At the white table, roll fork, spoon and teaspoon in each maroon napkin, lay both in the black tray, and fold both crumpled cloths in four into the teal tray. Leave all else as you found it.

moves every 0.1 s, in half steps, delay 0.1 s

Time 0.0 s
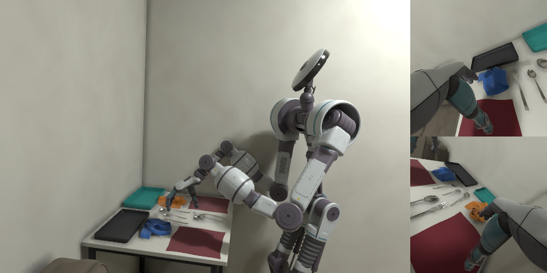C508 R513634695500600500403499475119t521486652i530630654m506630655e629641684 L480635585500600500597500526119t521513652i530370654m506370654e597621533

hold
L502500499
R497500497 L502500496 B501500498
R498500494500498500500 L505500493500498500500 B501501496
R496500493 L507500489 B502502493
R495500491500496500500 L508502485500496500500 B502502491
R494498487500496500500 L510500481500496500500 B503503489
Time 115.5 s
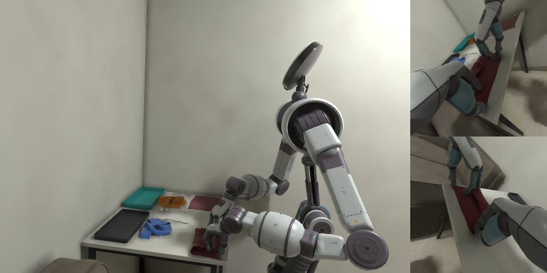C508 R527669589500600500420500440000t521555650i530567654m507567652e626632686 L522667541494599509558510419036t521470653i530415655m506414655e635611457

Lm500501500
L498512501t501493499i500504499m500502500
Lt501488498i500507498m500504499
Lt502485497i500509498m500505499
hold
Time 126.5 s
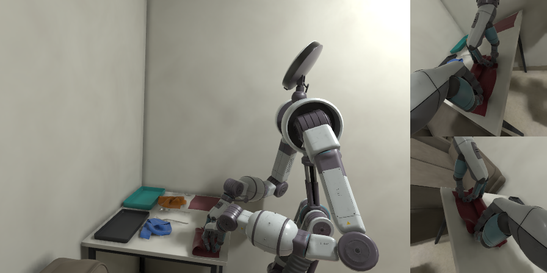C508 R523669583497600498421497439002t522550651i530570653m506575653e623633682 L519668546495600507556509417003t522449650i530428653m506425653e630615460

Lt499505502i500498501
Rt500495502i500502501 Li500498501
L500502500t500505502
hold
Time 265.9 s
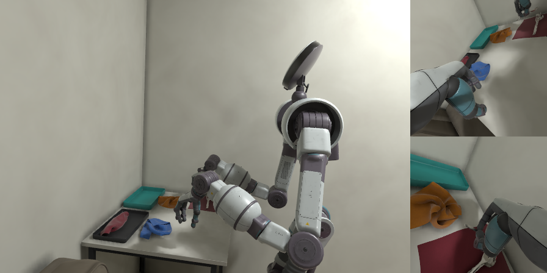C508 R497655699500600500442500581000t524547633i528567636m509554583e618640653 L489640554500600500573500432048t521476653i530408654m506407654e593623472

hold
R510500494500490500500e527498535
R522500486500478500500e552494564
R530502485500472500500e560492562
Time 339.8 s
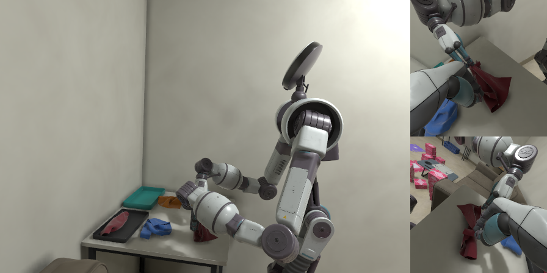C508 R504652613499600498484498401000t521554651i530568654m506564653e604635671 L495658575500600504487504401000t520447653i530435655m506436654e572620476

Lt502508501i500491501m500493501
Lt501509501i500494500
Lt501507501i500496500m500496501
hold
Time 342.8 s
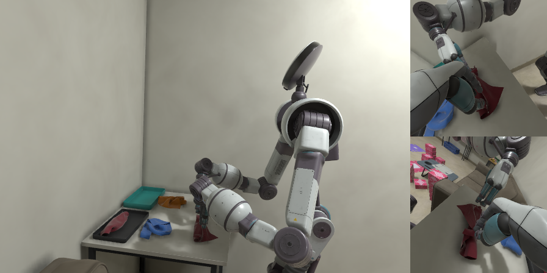C508 R504652613499600498484498401000t521554651i530568654m506564653e604634671 L512651574500600502500502400016t522459653i530423654m506423654e586620469

L545532516497492500500t500501500i500499500m500501500
L540538519497492500500t500498499i500501500m500501500
L530540517t500500501i500499501m500501500
L520538512500496500500t500501500m500499500
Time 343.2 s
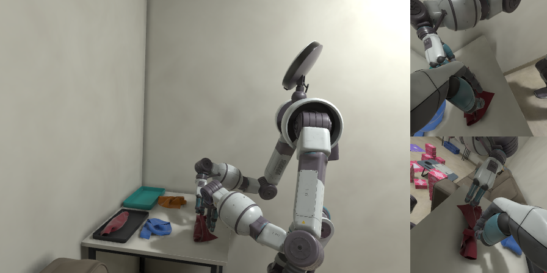C508 R504652613500600498484498401000t521554651i530568654m506564653e604634671 L520658577500600500505500400013t522458652i530424654m506425654e594622470

L512534508t500497500i500501500m500501500
L507528505t500501500i500503500
L501516502m500501500
hold
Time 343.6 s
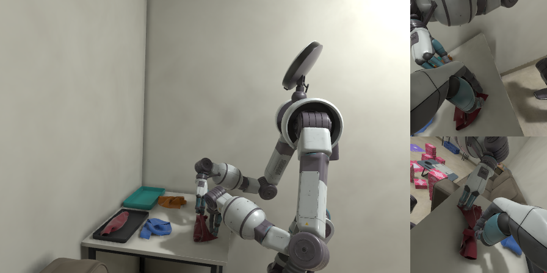C508 R504652612499600498484498401000t521554651i530568654m506564653e604634671 L522665578500600500507500400012t522458653i530425655m506425654e597623471

Lt500501500
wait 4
L500498500
hold
hold
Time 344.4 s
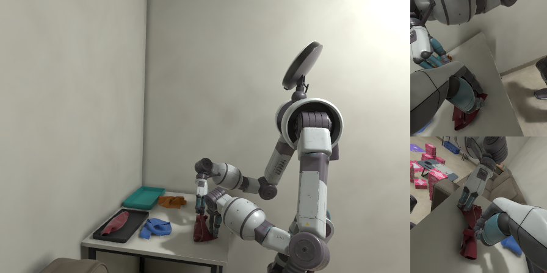C508 R504652613500600498484498401000t521554651i530568654m506564653e604634671 L522664578500600500507500400013t521459653i530426655m506425654e597623471

hold
R502502499 L498504501
R504502499 L498508501
R507504499 L498510501
R507502499 L498510501
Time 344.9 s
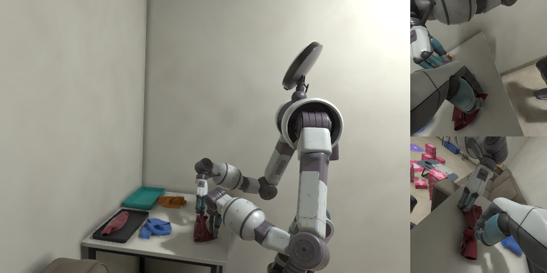C508 R504652612500600498484498401000t521554651i530568654m506564653e605635671 L522665578500600500507500400013t521459653i530426655m506425654e597623471

R507504499 L498510501
R504504499 L498510501e505506509
R504504499 L498508501
R506504498 L500506500
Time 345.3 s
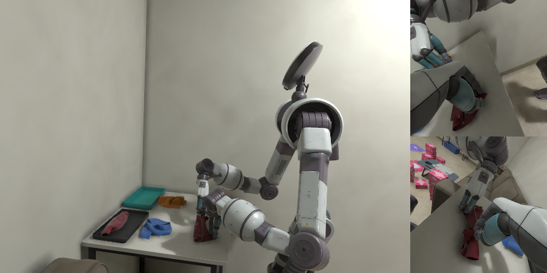C508 R506653612499600498484498401000t521554651i530568654m506564653e606635671 L522667579500600500507500400013t521459653i530426655m506425654e598624473

R504502499 L500502500
hold
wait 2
Li500499500
R506502500 L502502496500502500500
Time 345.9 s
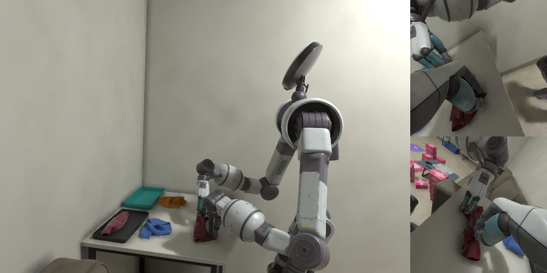C508 R506654612499600498484498401000t521554651i530568654m506564653e607635671 L522668579500600500507500400013t521459653i530426655m506425654e598624473

R516504497 L502502490500504500500
R522508495 L504502486500506500500
R523508493 L504502483500508500500
R523508493 L504502483500508500500i499500500
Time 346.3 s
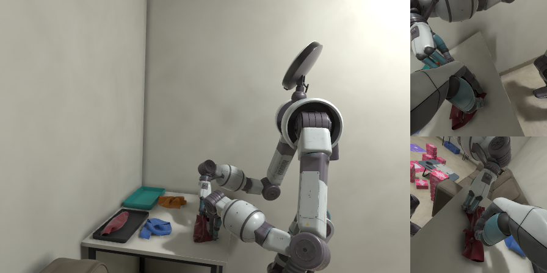C508 R510655611499600498484498401000t521554651i530568654m506564653e610636672 L522668577500600500503500400013t521458653i530425655m506425654e597623470

R525508495 L504502483498506501500t500501501
R525508495 L505502485500506500500
R525508495 L505502485499508498500
R523510493e523506493 L503502485499508498500
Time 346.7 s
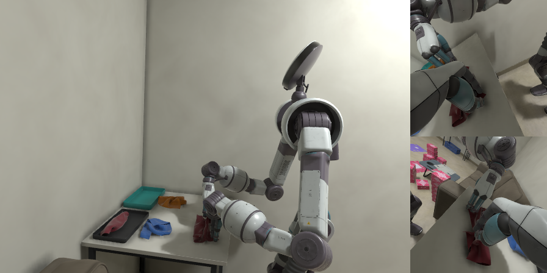C508 R515657610499600498484498401000t521554651i530568654m506564653e616636672 L523668573500600500498500400012t521457653i529425655m506425654e597621467

R519510494 L501502483500508500500i501501500
R518510493 L500502484500506500500
R518510493 L500502484500506500500
R519514494 L500502484500506500500t500503500
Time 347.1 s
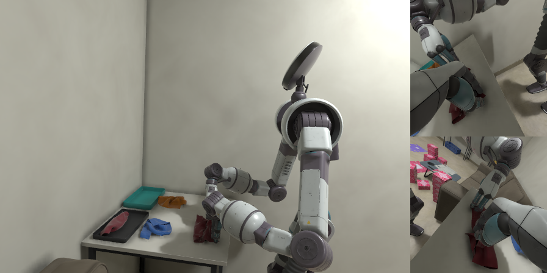C508 R519659609499600498484498401000t521554651i530568654m506564653e620637671 L524668570500600500493500400012t521457653i530426655m506425654e596619464

R517514496 L500502484500506500500
R517512496 L498502486500506500500
R519512494 L498502486500506500500
R515508495 L500502487
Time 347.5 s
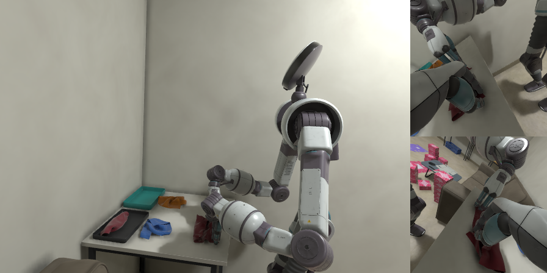C508 R523662608500600498484498401000t521554651i530568654m506564652e624637672 L524668567500600500489500401014t521459653i530426655m506425654e595617462

R506504498 L500502494500502500500
Li500499500
hold
R500500500 Lt500500501
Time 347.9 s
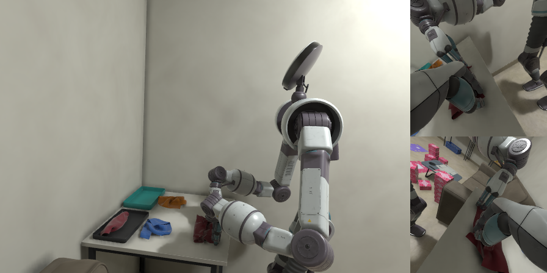C508 R524662607499600498484498401000t521554651i530568654m506564652e625637672 L524668566500600500488500401014t521460653i530426654m506425654e595617461

hold
L500502500
Lt499500500
R500500500497500500500 L498500501m500499500
R498500501493500501500 L498496501t499501499
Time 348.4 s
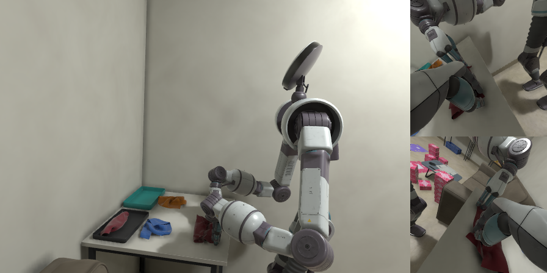C508 R524662607499600498484498401000t521554651i530568654m506564652e625637672 L524668566500600499488499401014t521459654i530425654m506425654e595617461

R498502501488500502500 L498490501503500500500t500503499i500498500m500498500
R500502503484500503500 L500484503m500498500
R501502502480500504500e525502492 L500484503503498500500i500497500m500498500
R500502503480500504500 L498486504t500503500i500497500m500497500
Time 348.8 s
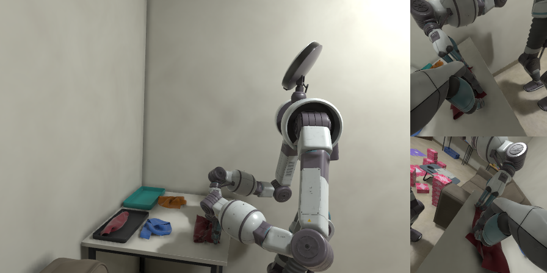C508 R524662608498599487484487402000t521554651i530568654m506564652e629637671 L523665567500600501488501401018t521462653i530423654m506423654e595616461

R500502503479500503500 L498490504502498499500t500503500i500496500m500497500
R500502503479500503500 L498492507502496499500t500504500i500496500m500496500
R500502503480500504500 L499494508
R501504502481500503500 L499496511500496500500t500503500i500497500m500496500
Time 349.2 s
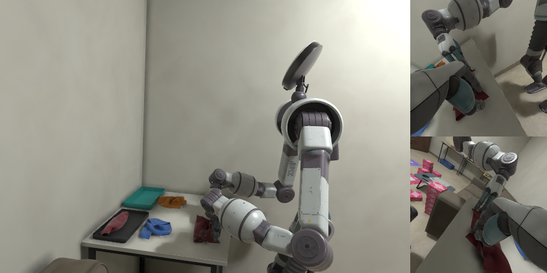C508 R523662607496596474485473405000t521554651i530568654m506564652e633638670 L523663568501600502490502401025t521465653i530419654m506419654e595617461

R500502503481500503500 L498496513501496502500t500503500
R498504501481500503500 L497498515503494500500t500504500i500496500m500496500
R498504501484500503500 L497498518e506514519
R500502500487500500500 L498498520500496500500t501504500i500496500m500496500e504514520
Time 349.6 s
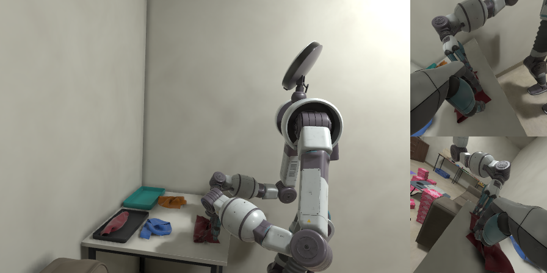C508 R523663607494592461486461409000t521554651i530567654m506564652e635638669 L523663571500600503493503400033t521468653i530416654m506415654e595619464

R501500502490500501500 L497498521500494500500
L500502521500494500500t500504500i500496500m500496500
R500502500 L500504521501494502500
L500506521501494502500t500504500i500496500m500497500
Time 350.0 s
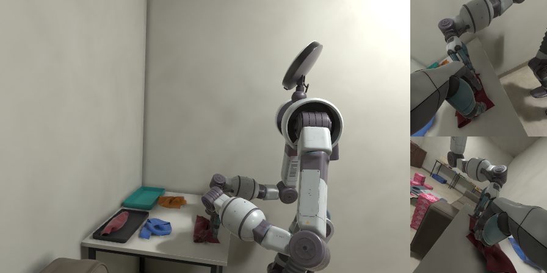C508 R523663607493590456486456412000t521554651i530567654m506564652e636638668 L522663575500600503497503400041t521472653i530412655m506411654e595621468

L500506521502494499500m500498500
L499506517t500503500i500498500m500498500
L499504511500496500500m500498500
hold
